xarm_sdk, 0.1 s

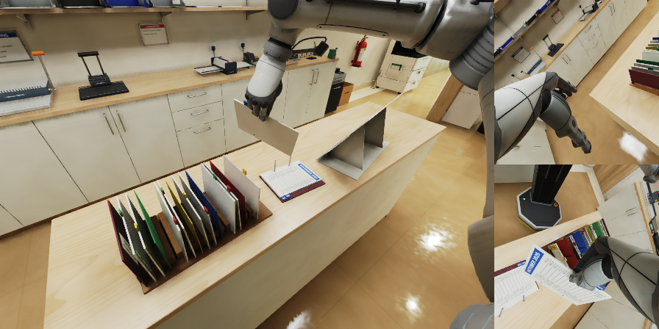R 643 -196 344, 45 -13 -88, -58 71 -40, 0, tips 18 45 134, 18 58 135, 7 49 68, -11 47 60. L 429 499 378, 0 0 -100, -100 -1 0, 104, tips 9 10 133, 25 -112 135, 6 -113 135, -11 -113 131. Base. Head -14 38. Camera 139 -20 588, 76 -19 -62, -24 -97 0
right.set_servo_cartesian([643.1, -195.5, 344.1, -155.6, 14.0, -134.5])
right.set_gripper_position(0)
right.move_thumb(17.7, 45.5, 133.8)
right.move_index(17.6, 58.4, 135.0)
right.move_middle(7.2, 48.5, 67.6)
right.move_ring(-10.7, 47.1, 59.9)
left.set_servo_cartesian([429.5, 498.6, 378.4, 179.8, -0.1, -89.7])
left.set_gripper_position(850)
left.move_thumb(8.8, 10.0, 133.1)
left.move_index(24.9, -112.4, 134.9)
left.move_middle(6.5, -112.6, 135.3)
left.move_ring(-11.3, -113.2, 131.3)
base.move(0.0, 0.0, 0.0)
head.move(-13.9, 37.9)

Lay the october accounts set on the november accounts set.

right.set_servo_cartesian([644.5, -241.3, 318.0, -142.0, 16.6, -121.4])
right.set_gripper_position(1)
right.move_thumb(22.7, 85.4, 109.8)
right.move_index(26.5, 19.9, 109.5)
right.move_middle(7.2, 48.4, 67.9)
right.move_ring(-10.7, 46.5, 60.2)
left.set_servo_cartesian([429.4, 499.8, 377.6, 179.8, -0.1, -89.7])
base.move(0.1, 0.0, 0.0)
